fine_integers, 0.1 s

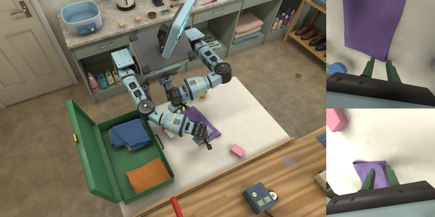R 635 33 32, -8 37 -93, 19 -91 -38, 32. L 383 -18 28, -3 17 -98, 21 -96 -17, 32. Base. Camera 1115 -432 1240, -54 22 -81, 42 91 -3
63536,3298,3247,-27391,-2889,602,3173,38331,-1808,2786,-29511,-3210,219,3213,0,0,0

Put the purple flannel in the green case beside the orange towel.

63560,2959,5041,-27394,-2886,600,3173,38363,-1649,4584,-29514,-3235,207,3213,-2,-2,-1
